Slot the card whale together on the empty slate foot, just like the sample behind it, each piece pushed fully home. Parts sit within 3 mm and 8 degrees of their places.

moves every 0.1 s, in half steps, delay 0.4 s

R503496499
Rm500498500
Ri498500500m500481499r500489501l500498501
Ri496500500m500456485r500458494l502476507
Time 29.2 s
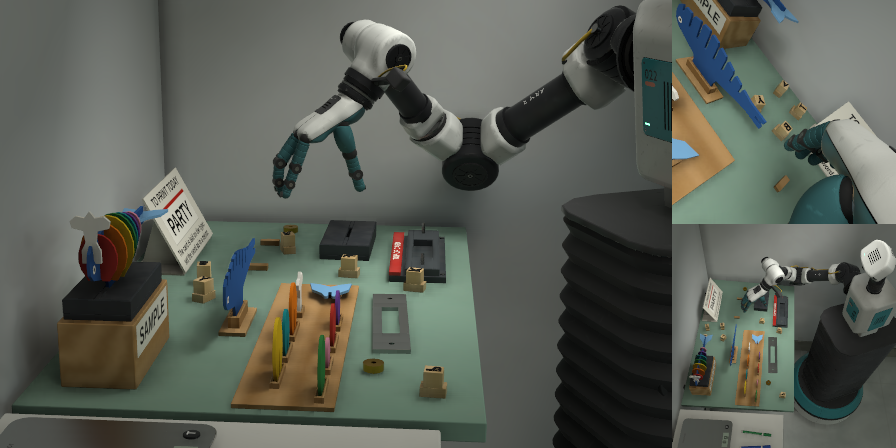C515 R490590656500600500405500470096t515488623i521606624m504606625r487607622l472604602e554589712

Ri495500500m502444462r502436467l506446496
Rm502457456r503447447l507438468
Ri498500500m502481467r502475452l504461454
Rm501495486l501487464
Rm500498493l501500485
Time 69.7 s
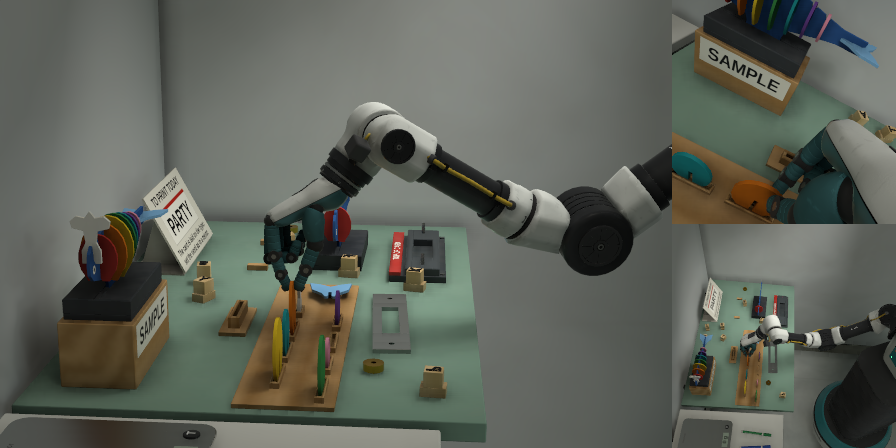C515 R481606595498597476400500509000t515540624i517554625m506544573r490541564l479540558e580593606

R515430537502540501500i501491497m500500497r499500497l500500498
R517434548502542501500
R519446560502544501500m500500497l500501498
R520452564501542503500m500500497r500501498l500501498
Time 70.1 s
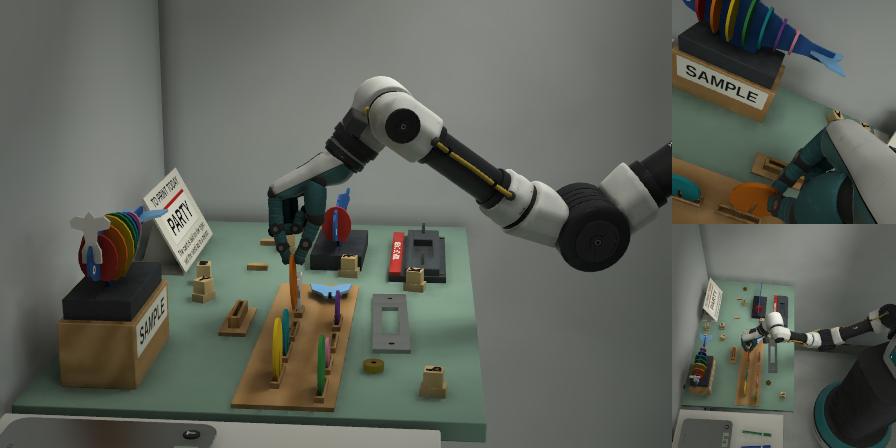C515 R482597597493597477403499524000t515541625i516555626m506544569r491541561l479540556e578591605

R521458569502542501500
R522464569502542501500
R524470572502542501500
R524476572502542501500t502509497m500501499r500501499l500501499
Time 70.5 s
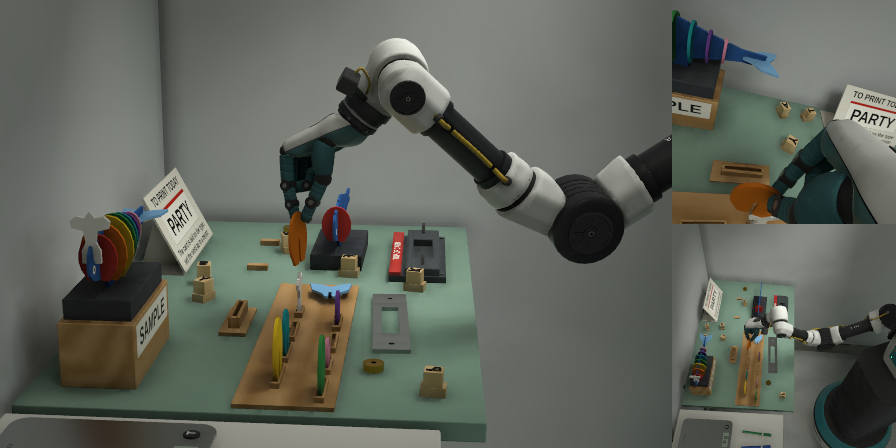C515 R485585609486597481415498553000t515540625i516555626m506544566r490541558l478540553e576588606

R524480576502542501500
R523482574502542501500
R523486574502542501500
R523488574502542501500
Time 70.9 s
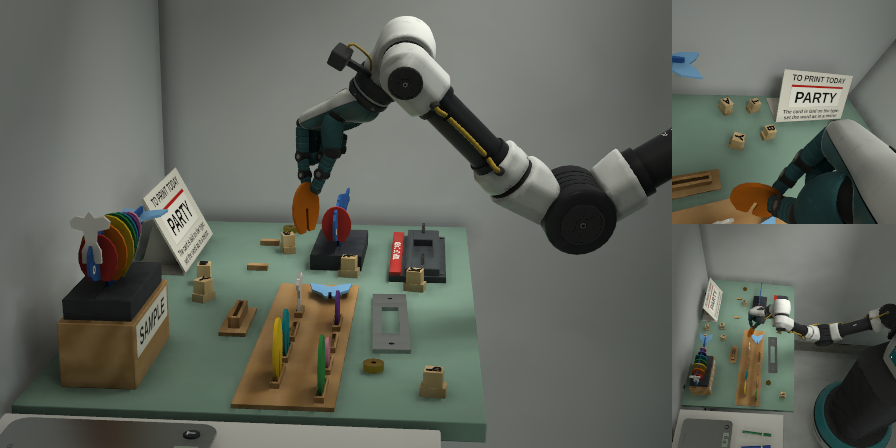C515 R488580621481597486431497572000t515540625i516555626m506544564r490541557l478541552e575587609

R524490576501542503500
R524492576501542503500
R524496576502542501500
R523498574502542501500
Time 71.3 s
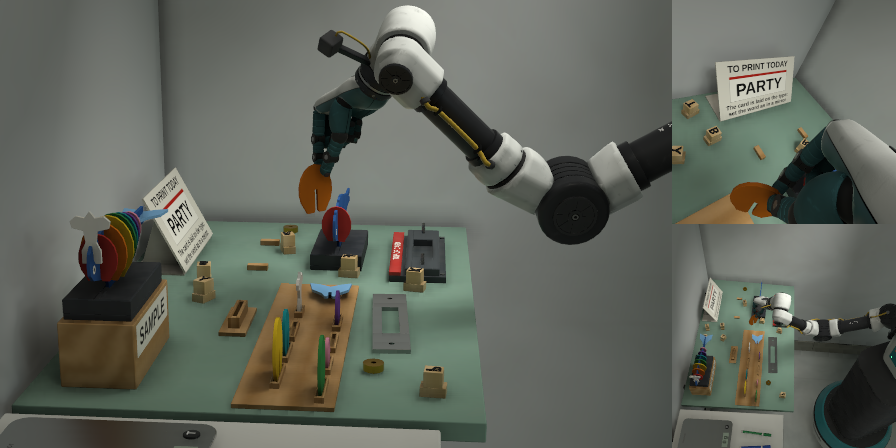C515 R492577638477597493457496590000t515540625i516555626m506545564r490542557l478542551e575584617

R522500576502544501500
R522504576502542501500
R522510571502540501500
R521514567502538501500
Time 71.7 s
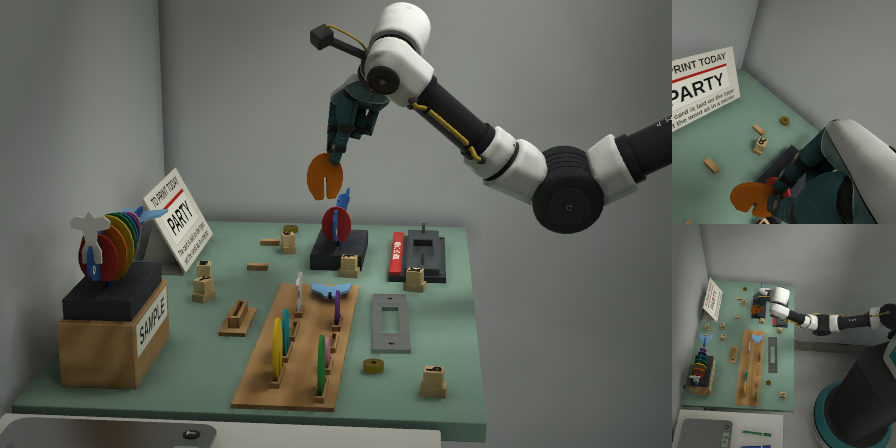C515 R496577652475597500480495598000t515540625i516555626m506545564r490542557l478542551e575583622

R516518546502530501500
R512516527502520501500
R507510511
R503502503
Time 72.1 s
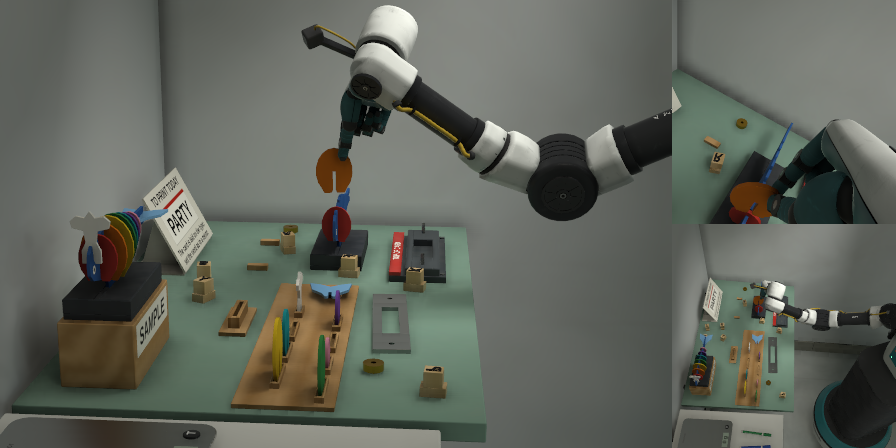C515 R500579668476597508511494599000t515540625i516555626m506545564r490542557l478542551e575579628

R503498499
hold
hold
hold
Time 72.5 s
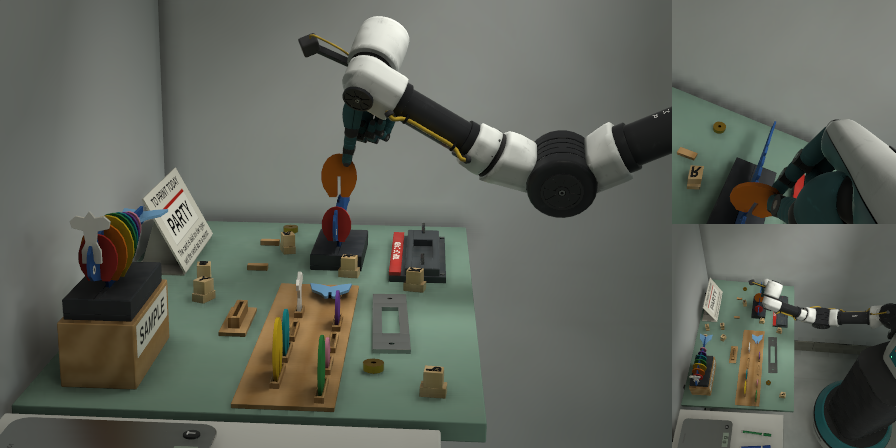C515 R501582672477597511520494598000t515540625i516555626m506545564r490542557l478542551e575579630

R503500499499504502500
R501504498499506504500
R501510498499506504500
R503516499
R503526499
R503536499
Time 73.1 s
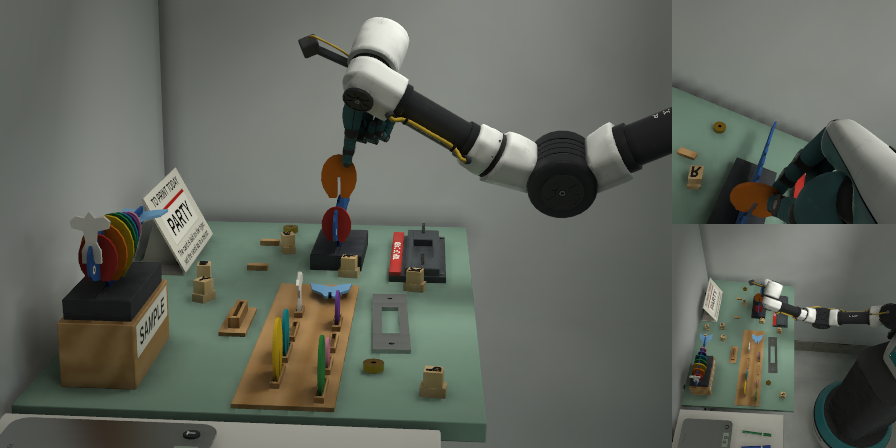C515 R501583672476597511521494598000t515540625i516555626m506545564r490542557l478542551e575579630

R503542499
R503544497
R503540497
R503538497
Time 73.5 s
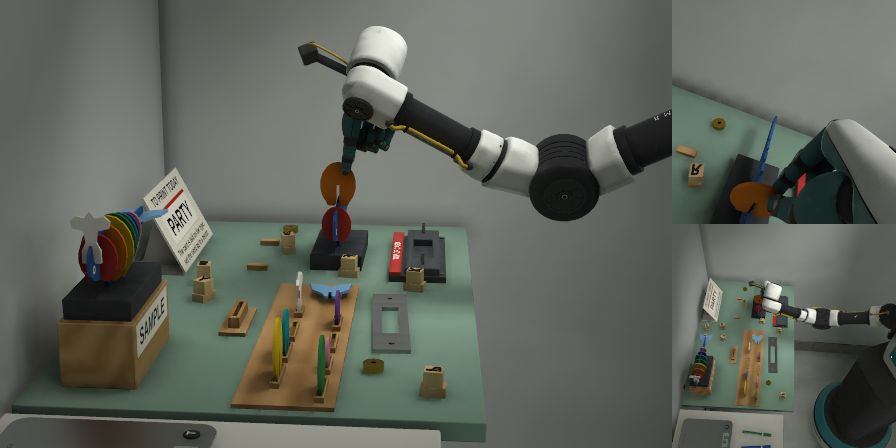C515 R500586672475596511523495597000t515540625i516555626m506545564r490542557l478542551e576581630

R503530499
R503520499
hold
hold
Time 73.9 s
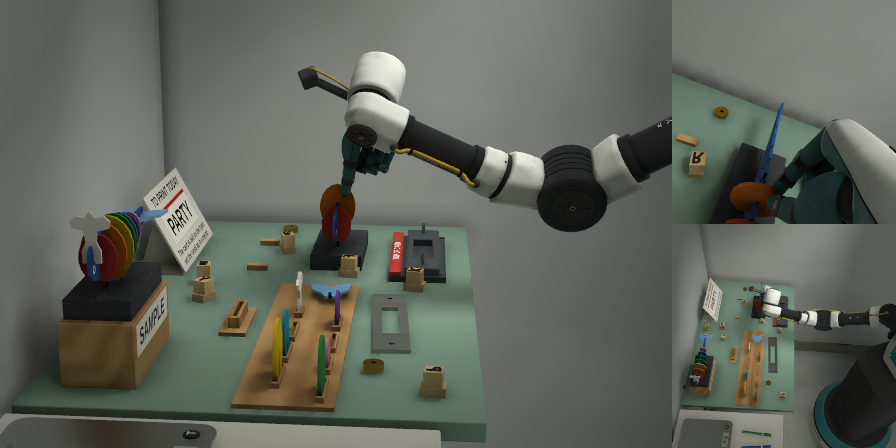C515 R500596672475596511523495597000t515540625i516555626m506545564r490542557l478542551e579585630

hold
hold
hold
hold
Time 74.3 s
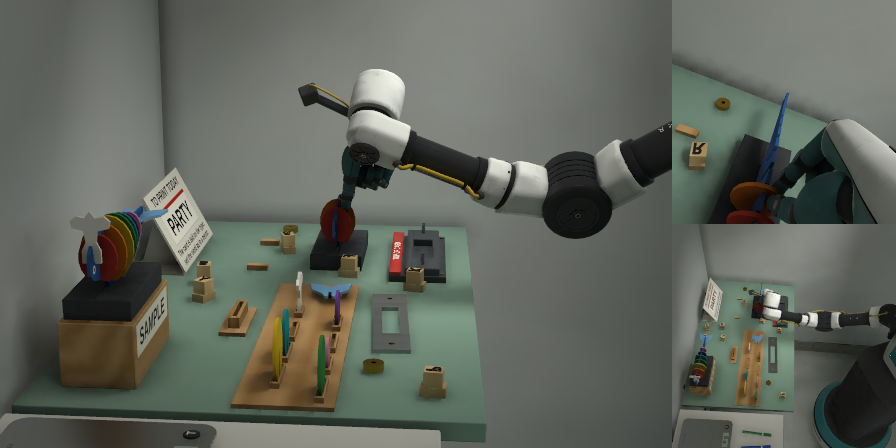C515 R500600672475596511523495597000t515540625i516555626m506545564r490542557l478542551e580587630

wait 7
Rt502508497
Rt501504499i501496499
Rt500499500i500501500
Rt500498500i500503500
Rt500497500i499504500
hold
Rt500497500m500500501
Rt500499500i500500499m500498504r500500503l501498504
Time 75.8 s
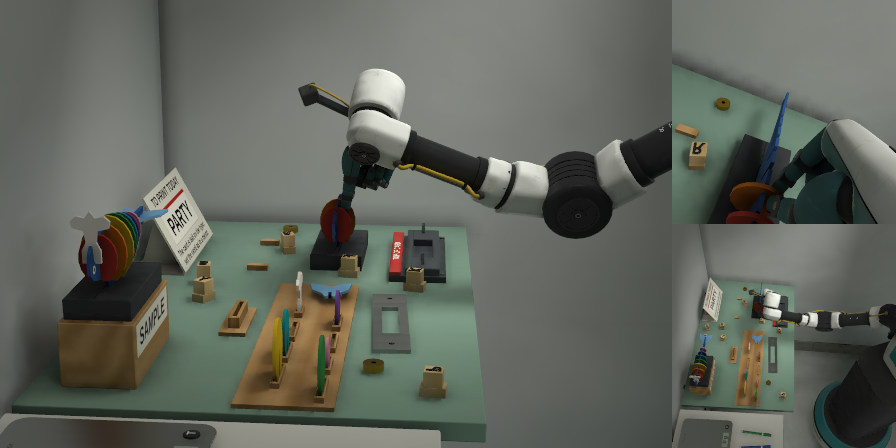C515 R500600672475596511523495597000t515539625i516556626m506545564r490542557l478542551e580587630

Ri500499500m500499503r500499504l500499504
Ri500499500m500499507l501497504
R502494501r500499506l501498503
R504490501m500501504r500499505l501499503
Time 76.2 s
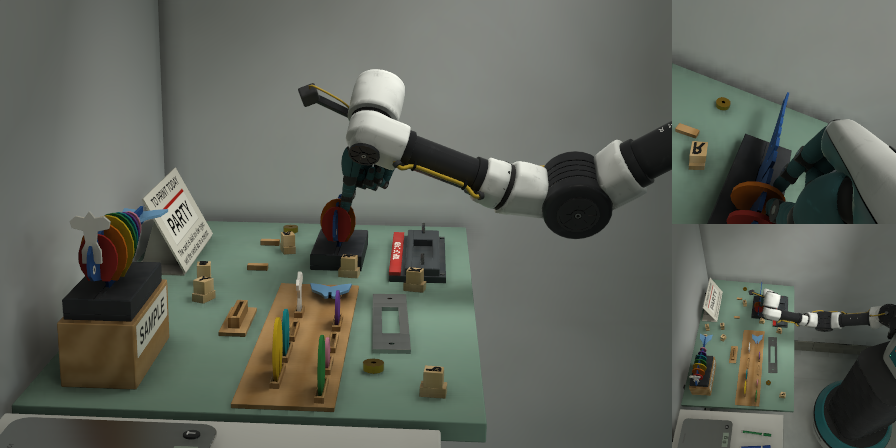C515 R500600672475596511523495597000t515536625i516558626m506545565r490542557l478541552e580587630

R504482501m500500502
R504470499m500500502r500500502
R503460499l500500501
R501454490500494500500t501496500i500503500m500500502l500500501
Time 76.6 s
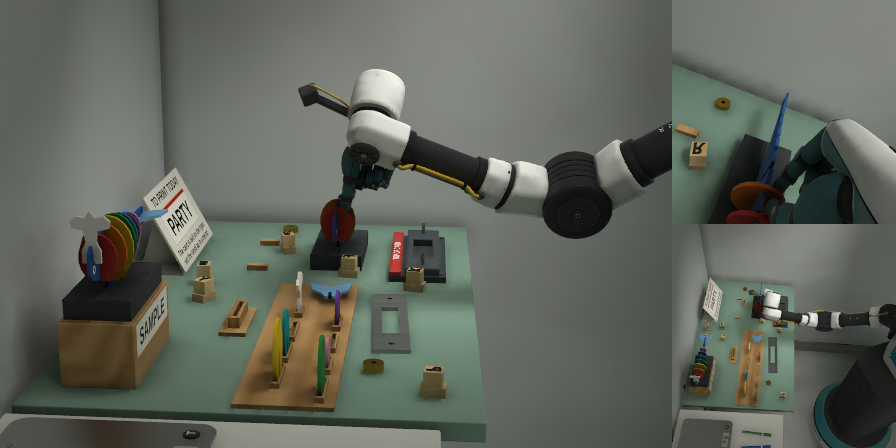C515 R500600672475596511523495597000t515536625i516558626m506544571r490541564l479538557e580586630

R500452477500486500500l500500501
R500460451500476500500t500497500
R498472427500466500500
R496484409501460498500
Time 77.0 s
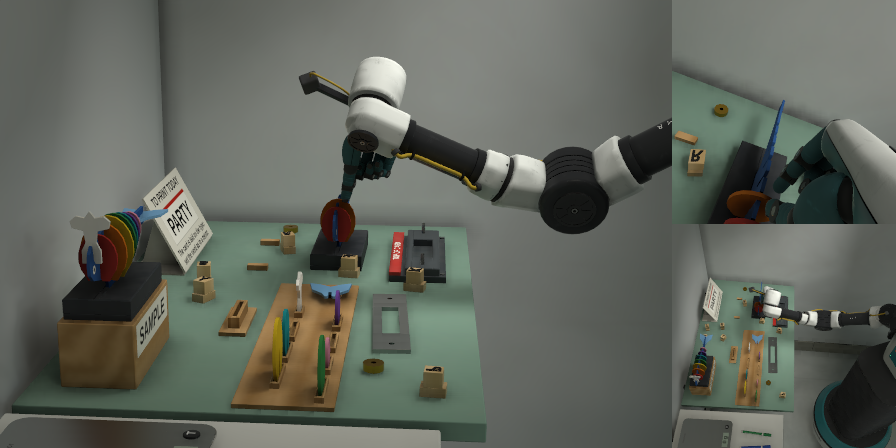C515 R501595672475596511523495597000t515536625i516558626m506544573r490541566l479539558e579585630

R493492404499458497500
R494496403498458499500
R494500403498456499500
R494502403500456500500
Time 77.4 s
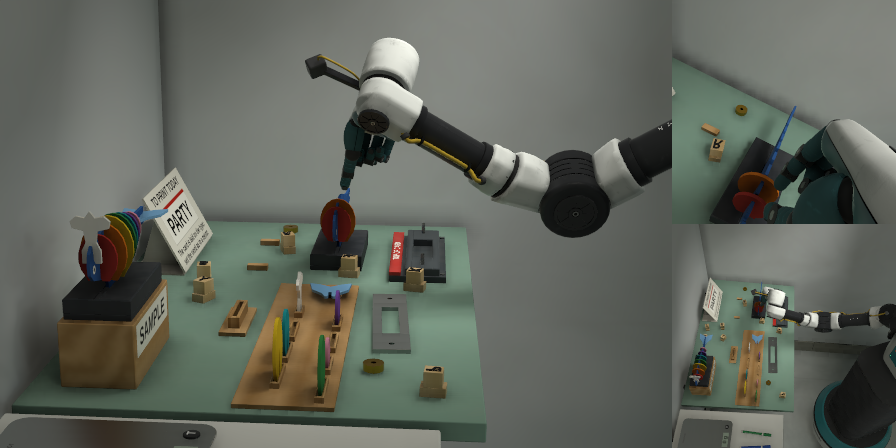C515 R500588660474596506502495600004t515533625i516560626m506544574r490541566l479539559e579587627

R494502403500456500500
R495506405499458497500
R493506404499458497500
R493508404498458499500
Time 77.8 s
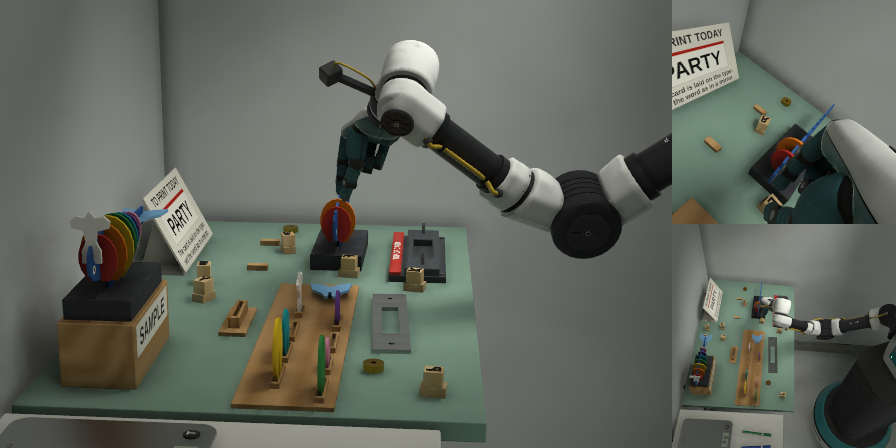C515 R498589641474597498473495596004t515533625i516560626m506544574r490541566l479539559e581592618

R493508404500458500500
R495512405498456499500
R493512404498456499500
R493514404498458499500
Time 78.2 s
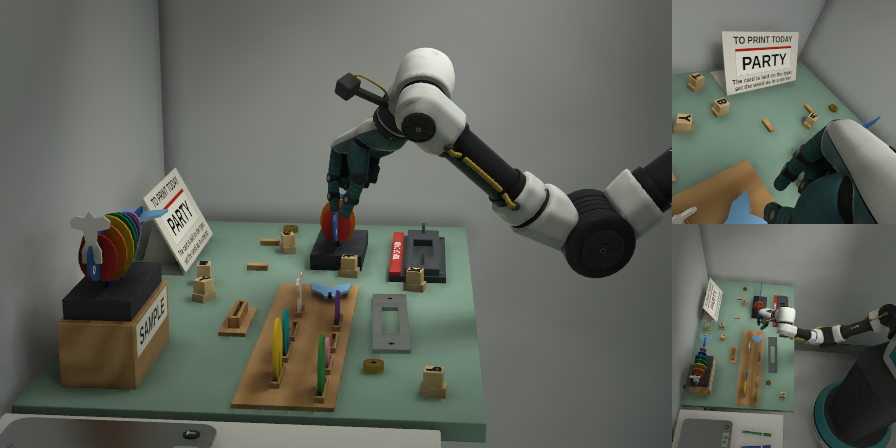C515 R497590624477597491450496587004t515533625i516560626m506544574r490541566l479539559e582595611

R493514404500458500500
R493514404500458500500
R492516406500456500500
R493520404498456499500
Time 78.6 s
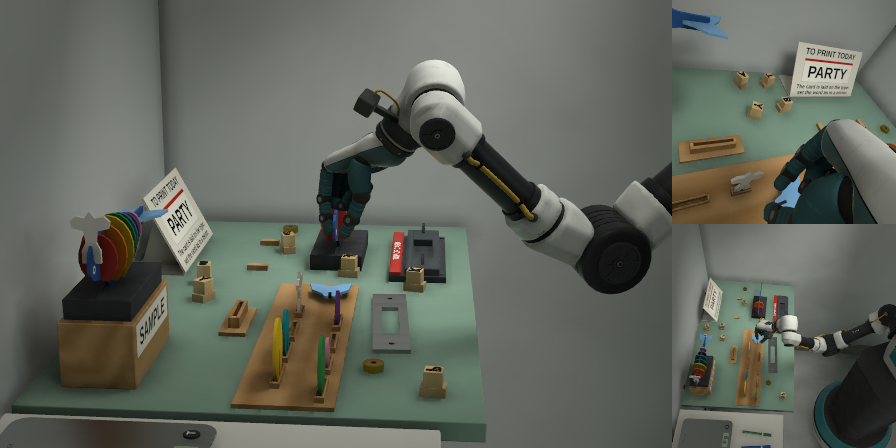C515 R495593606481597484427497569004t515533625i516560626m506544574r490541566l479539559e584598601

R494522407498458499500
R493526411498458499500
R494530415498460499500
R496530433500466500500
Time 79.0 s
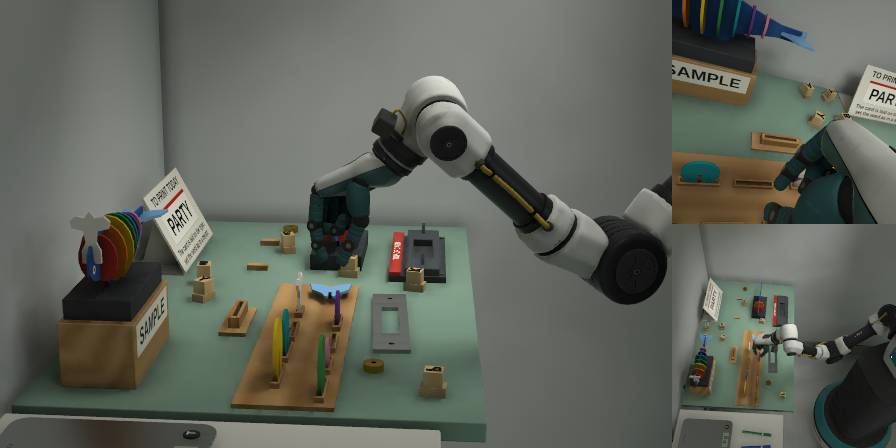C515 R494597587487597480411497545004t515533625i516560626m506544574r490541566l479539559e586599591

R498528453500476500500
R500518477500486500500
R501508490
hold
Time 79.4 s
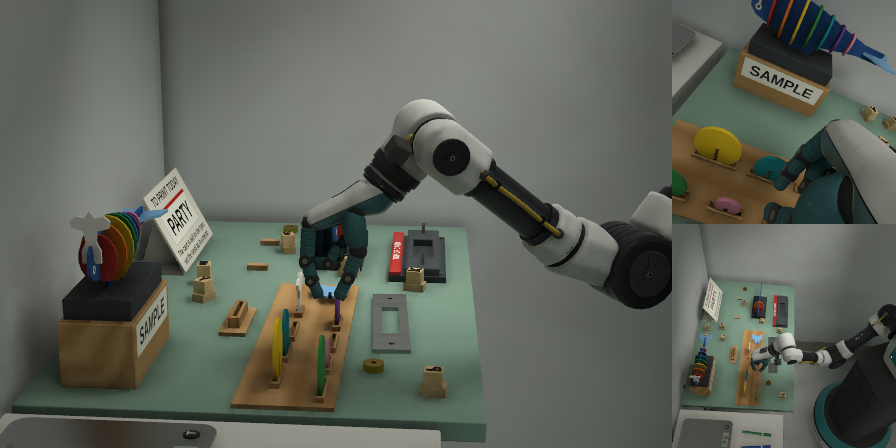C515 R492604569495597477401499517004t515533625i516560626m506544574r490541566l479539559e588598583

hold
R503500499
R503516499500498500500
R503534499t500506500i500494500
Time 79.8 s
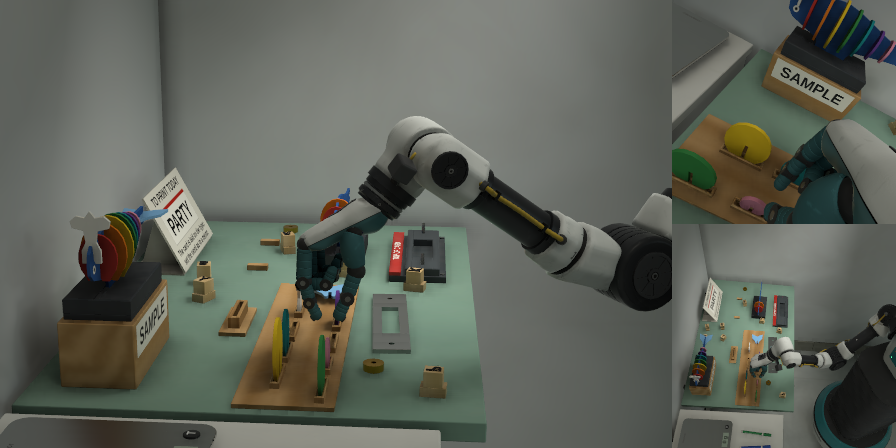C515 R492607566496597476401499510004t515533625i516560626m506544574r490541566l479539559e588598583

R502544501
R502540501498500499500t500506500i501493500
R503522499t500506499i501494499
R503506499t500502499i500497499
Rt501506498i501493498m500500499r500500499l500500499
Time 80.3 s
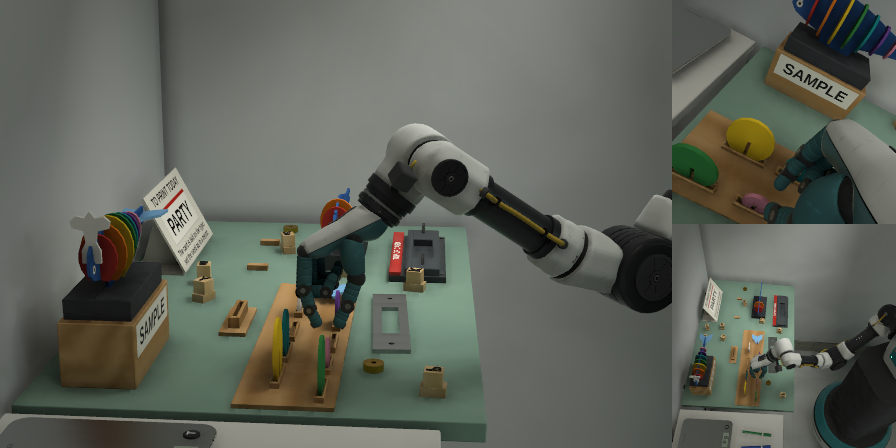C515 R492610566497597476400499510003t515534625i516560626m506544574r490541566l479539559e589599583

R503496499t501508497i501491497m500500497r500500497l501500497
R503484499
R503472503t501509497i502491497m500500497r500500497
R505458517502508501500m500500497r500500497l501501497
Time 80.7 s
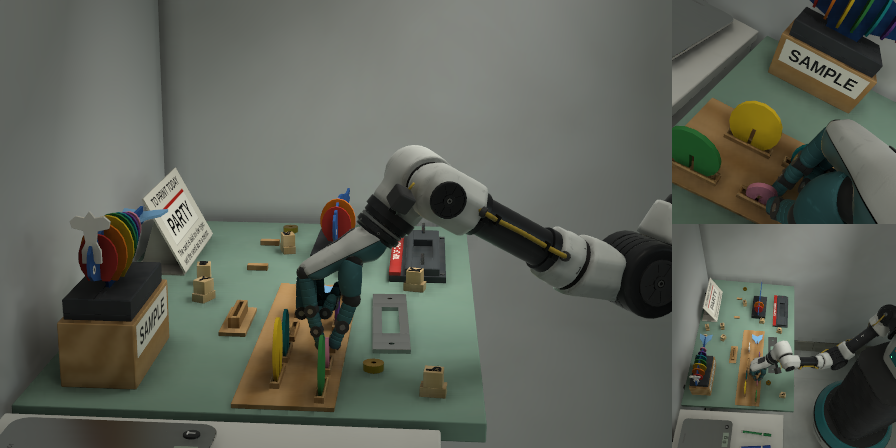C515 R492616566497597475400499510000t515538625i516554626m506544574r490541566l479539559e591601584

R506454536502518501500m500500497
R509450565502528501500m500500497r500500497
R510450586500534500500m500500497r500500497l500501498
R513452602500538500500
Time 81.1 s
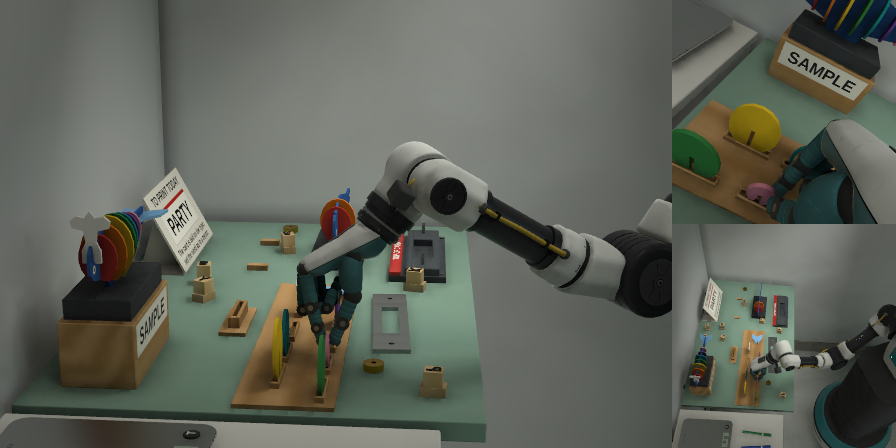C515 R492613566497597475400499510000t515539624i517553626m507544571r490540563l479539556e590600584

R514456606502538501500m500500497r499501498
R515460609502540501500m500500497l500501499
R513462608502540501500
R514464611502540501500t502508498m500501498r500501499l500501499
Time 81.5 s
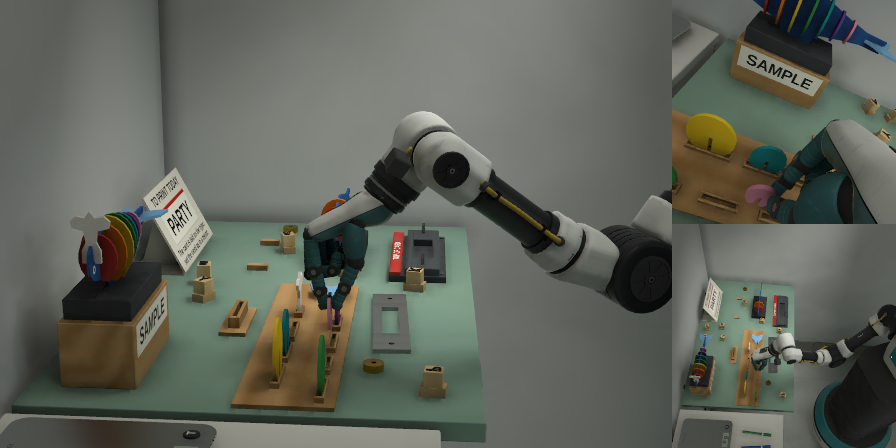C515 R493604579492597477404499528000t515539624i517553626m507544567r491540559l479540553e588600591

R514466611502540501500
R514468611502540501500
R512468610502540501500
R512470610502538501500
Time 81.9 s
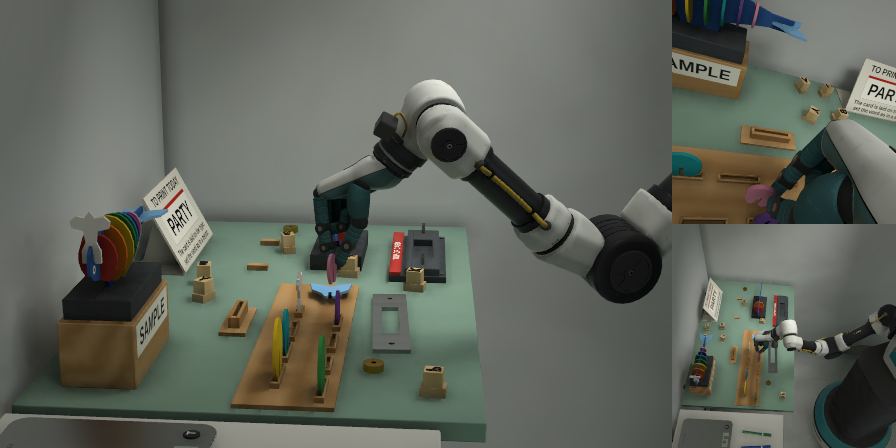C515 R495597601486597480415498553000t515539624i517553626m507544564r490541558l479541552e586600604

R514472613501538503500
R515474613502540501500
R514476611502540501500
R512476610502540501500
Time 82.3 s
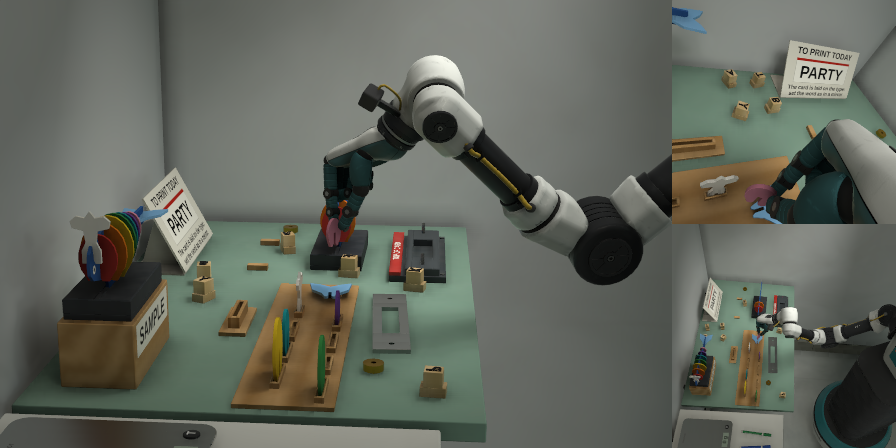C515 R497592620481597485430497571000t515539625i517553626m507545563r490542557l478542551e585598614

R512478612502540501500
R514480613502540501500
R515484613502540501500
R514488613503540503500
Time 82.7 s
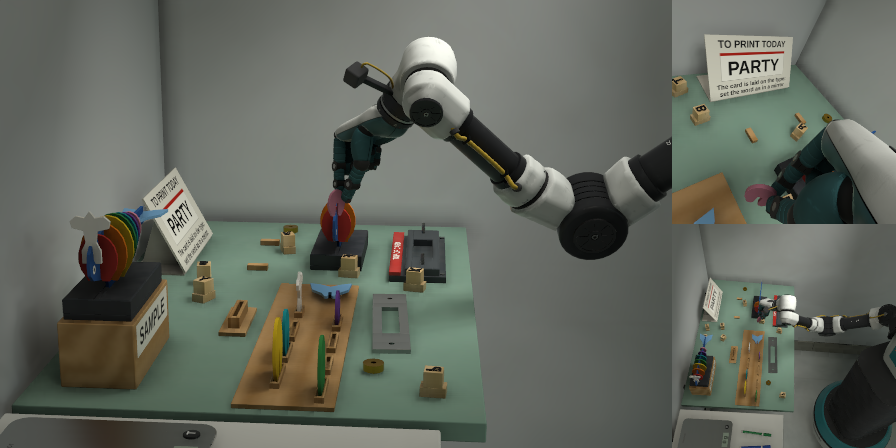C515 R499588643477597491451497587000t515539625i517553626m507545563r490542557l478542551e585593629

R513492615503540503500
R512498612502538501500
R512506610502538501500
R512522599502538501500
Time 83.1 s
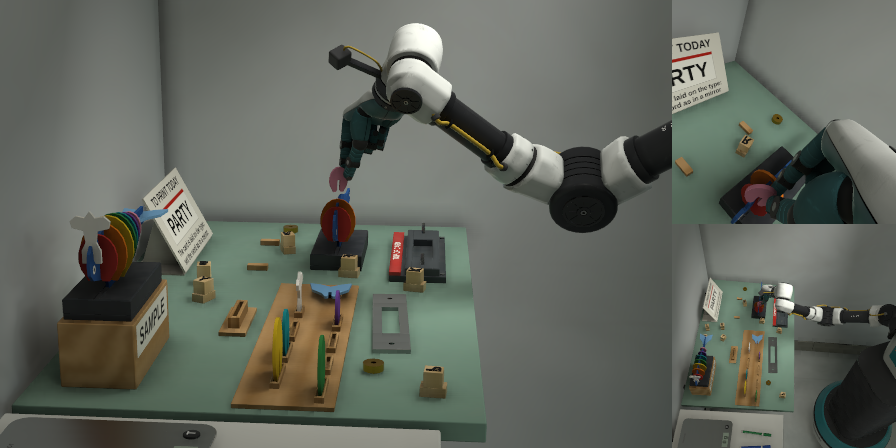C515 R501585665476597498476496597000t515539625i517553626m507545563r490542557l478542551e585586640

R513536585502536501500
R509542554502526501500
R505536527502516501500
R502522505502508501500
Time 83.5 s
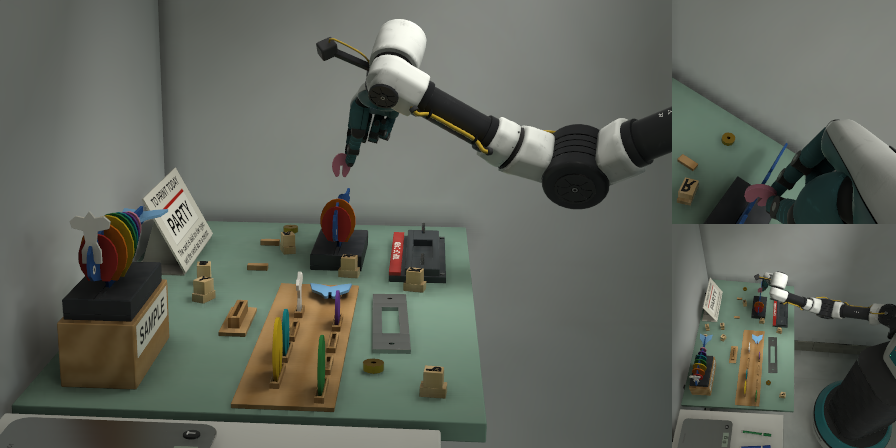C515 R502585688475597505502495600000t515539625i517553626m507545563r490542557l478542551e584579646

hold
hold
hold
hold
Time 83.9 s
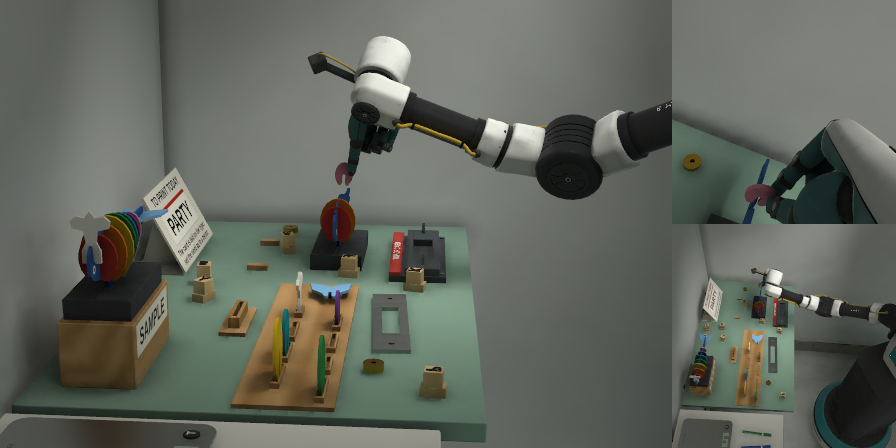C515 R504593701476597510521495598000t515539625i517553626m507545563r490542557l478542551e582577645

R504498501499502496500
R504500501499506491500t503509497r500501499
R503500499498506489500
R503500497499504491500
R503504497499502496500
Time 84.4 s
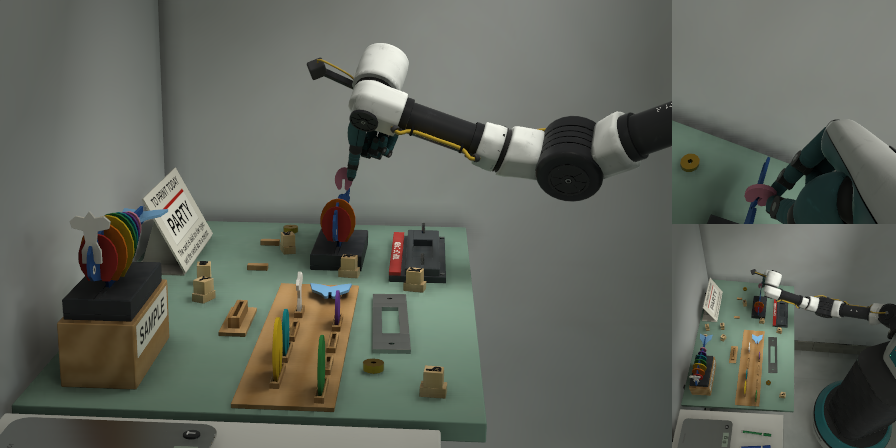C515 R504594701477597511522494597000t515539625i517553626m507545563r490542557l478542551e582576645

R504514499
R504528499
R504538499
R503536497
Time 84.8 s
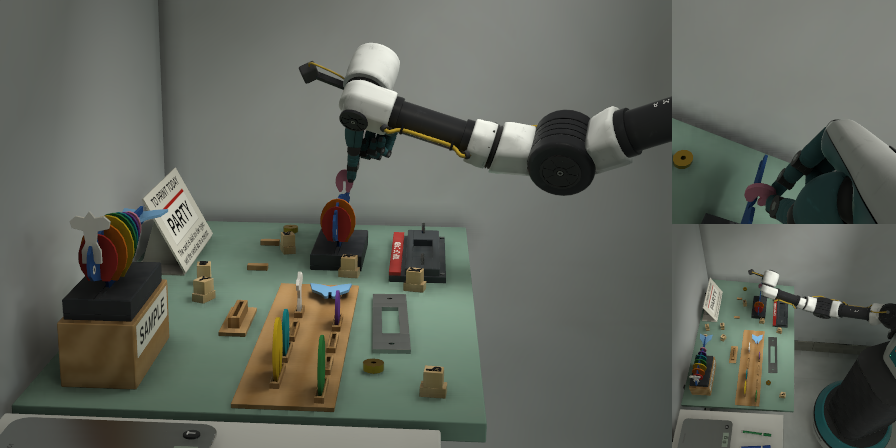C515 R504595701483598511524494597000t516539624i517553626m507545563r490543557l478542551e578574642

R503526497
R503512497
hold
hold
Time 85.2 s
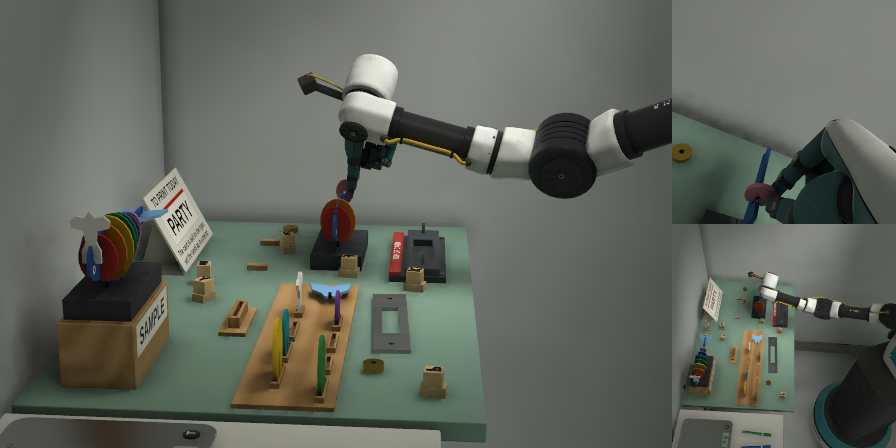C515 R504601701484598511525494597000t516539624i517553626m507545563r490543557l478542551e579576641

hold
hold
Rt501504499i500495499
Rt499500500i500499500
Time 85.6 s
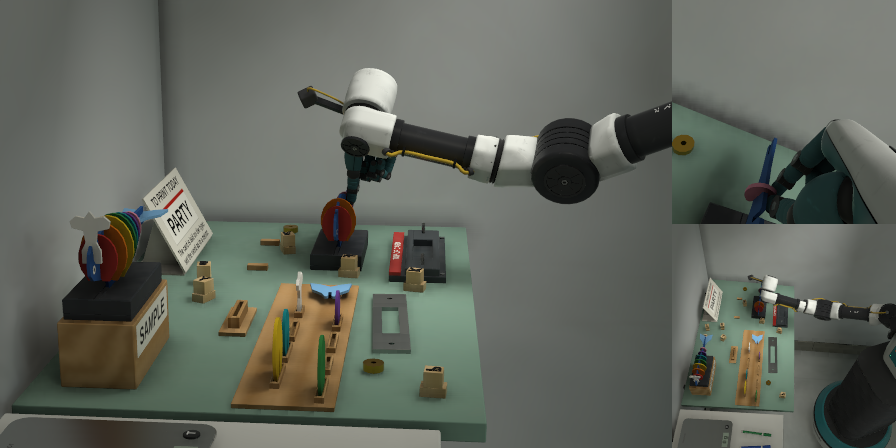C515 R504604701483598511525494597000t516539624i517553626m507545563r490543557l478542551e580577641

Rt500498500i500502500
Rt500496500i500504500
Rt500493500i499511500m500499503r500499502l500499501
Rt500493499i498513499m500499506r500498504l500498504
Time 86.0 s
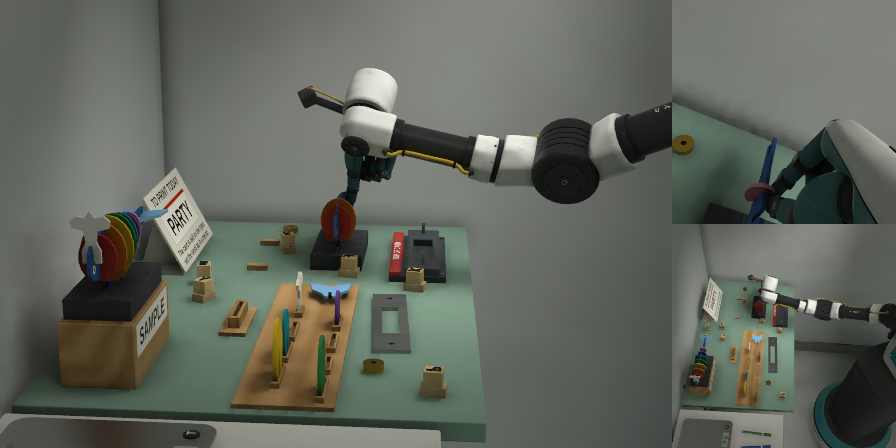C515 R504604701483598511525494597000t516539624i517554626m507545563r490543557l478542551e580577641

Rt500497500i499508499l500499503
Ri499500499m500498505r500497504l501499506
Rt500502500m500499504r500499505
R503494499
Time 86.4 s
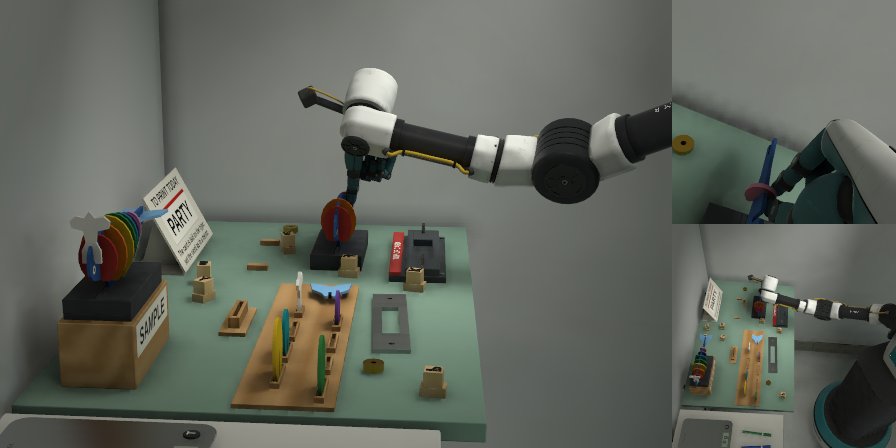C515 R504604701483598511525494597000t516535625i517556627m507545564r490542557l478542551e580577641

R503490499m500500502r500501503l500500502
R503482499i500499500m500500502
R505472498m500501502r500500501l500499501
R504460499
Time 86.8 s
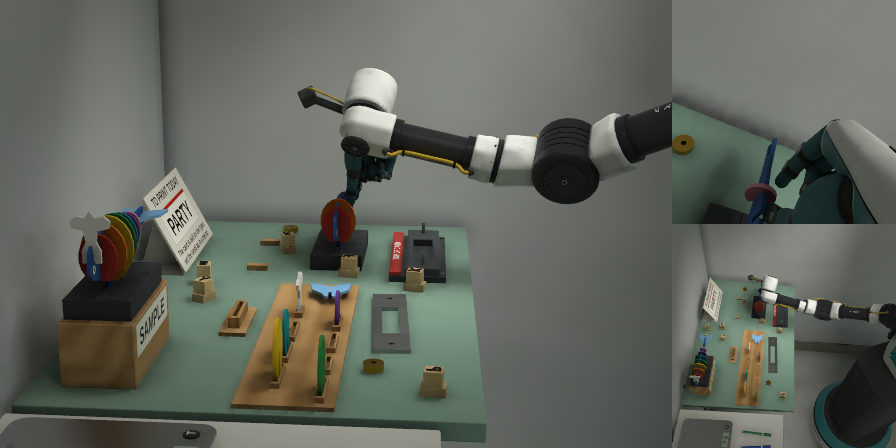C515 R504604701483598511525494597005t516532624i515562626m507542571r490539563l479540558e579577641

R505454493500496500500t499500500
R503452484500490500500
R502458465500480500500
R499466442498470499500
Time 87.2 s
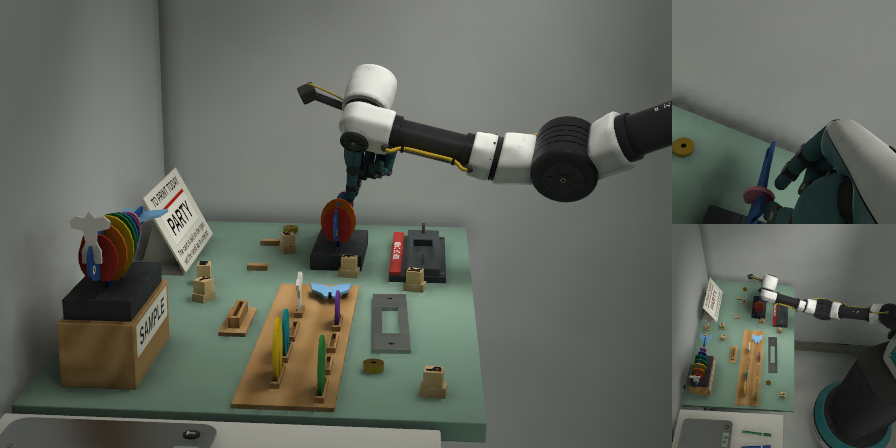C515 R504602701484598511525494597004t516533624i515561626m507543573r490540565l479539559e579576641

R497476425497462501500
R497484418497460501500
R497488418497460501500
R495492418496460499500
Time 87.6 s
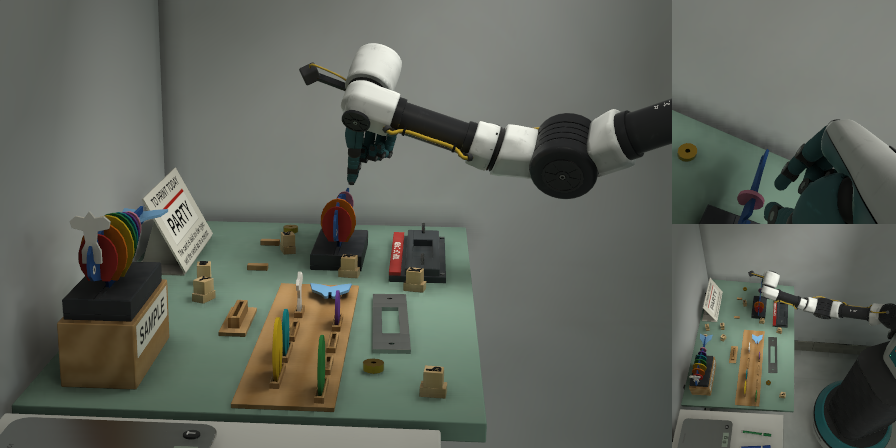C515 R504593697483598509516494598004t515533624i515561626m507543574r490540566l479539560e581577643

R495494418496458499500
R495496418497458501500
R496498416497460501500
R496498416497460501500
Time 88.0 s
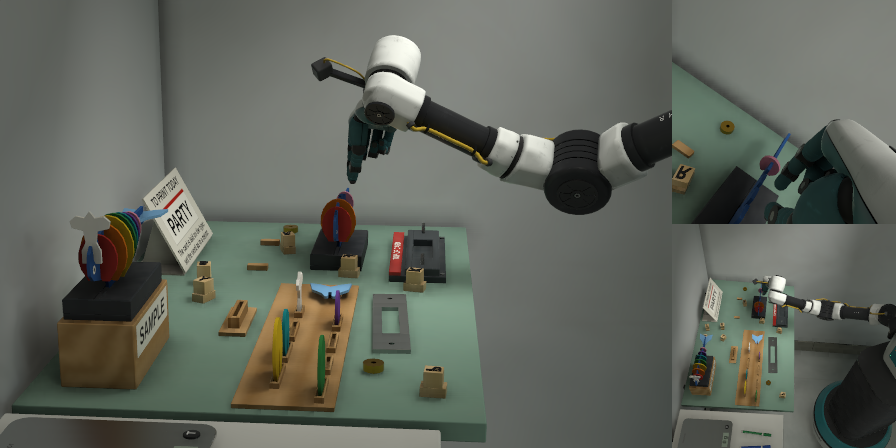C515 R503591683481598504493495600004t515533624i515561626m507543574r490540566l479539560e585582644

R493500417497460501500
R495500418497460501500
R495504418496460499500
R495502418497460501500
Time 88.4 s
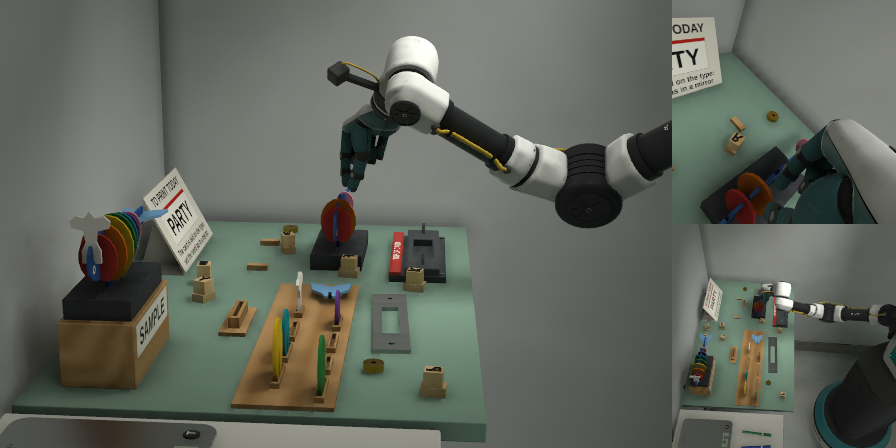C515 R501591667481598497466496594004t515533624i515561626m507543574r490540566l479539560e588587643

R493504417497458501500
R495504418497460501500
R494506420498460499500
R493508417497460501500
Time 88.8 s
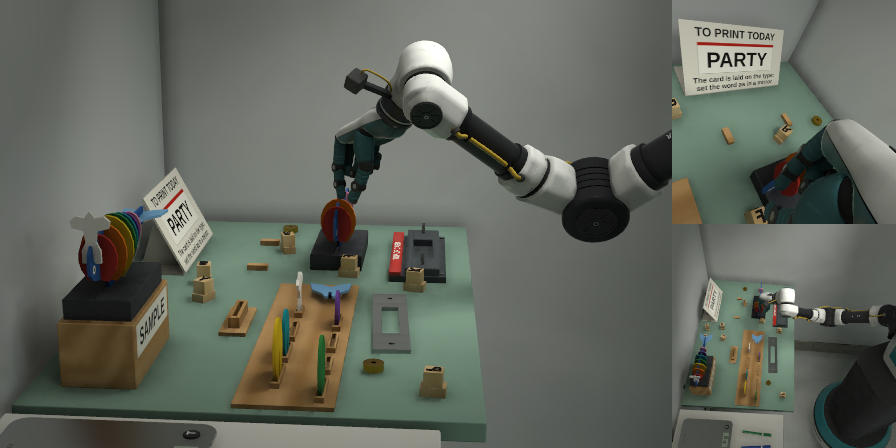C515 R500592649483598490440498580004t515533624i515561626m507543574r490540566l479539560e589592638

R492510419497460501500
R493510417497460501500
R495512418497460501500
R495516418497458501500
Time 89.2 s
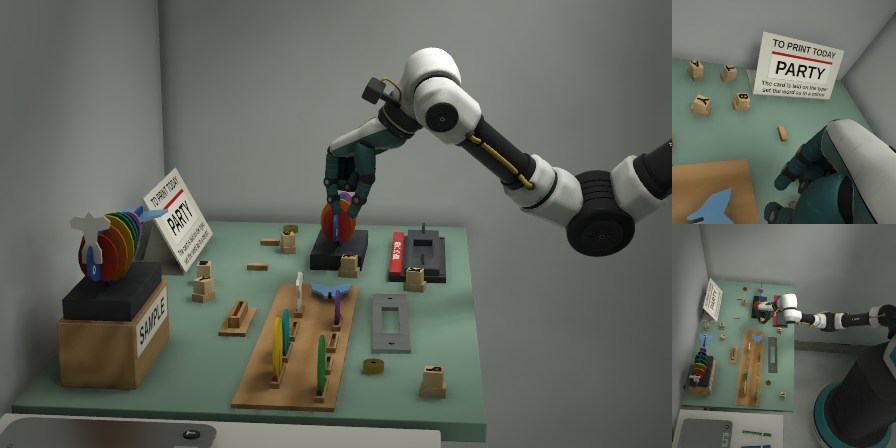C515 R499593635486598485423498563004t515533624i515561626m507543574r490540566l479539560e589595634

R495520422497460501500
R495524430498462499500
R494524443498468499500
R497524459497476501500
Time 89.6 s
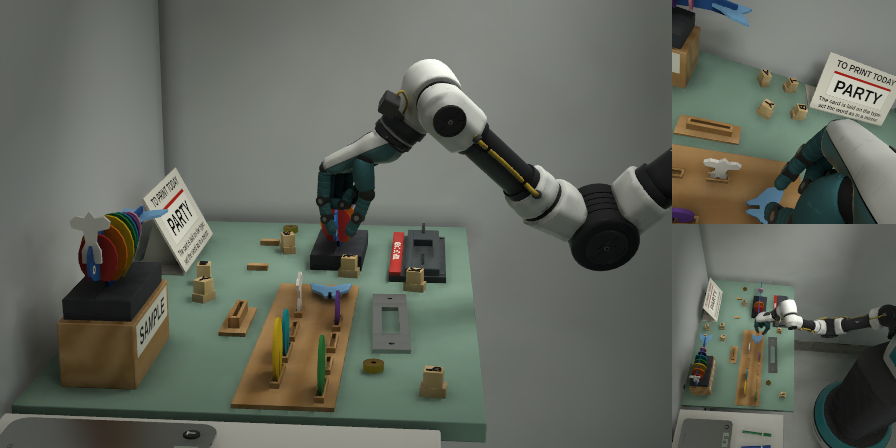C515 R497596619490598480408499540004t515533624i515561626m507543574r490540566l479539560e589598626

R501516479497486501500
R503508492
hold
R503496499500500500500
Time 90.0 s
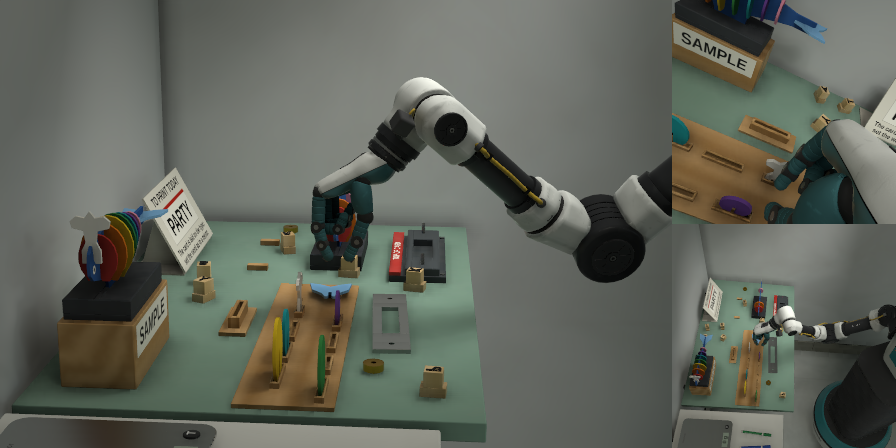C515 R496602604496597477401500514004t515533624i515561626m507543574r490540566l479539560e589600619

hold
R503498497
R503516499
R503536499t500504500i500494500
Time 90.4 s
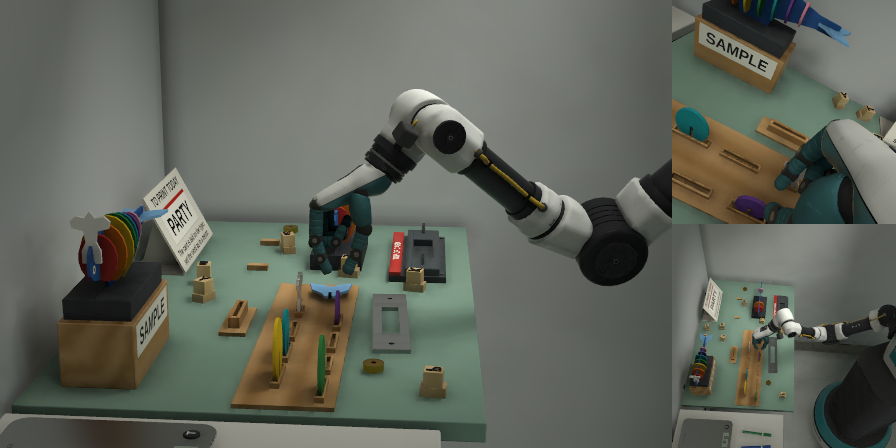C515 R496604603497597476400499509004t515533624i515561626m507543574r490540566l479539560e589601619

R503546499
R503540499t500504500i501493500
R503522499t500504500i501493499
Rt500504500
Rt500501500i500497499
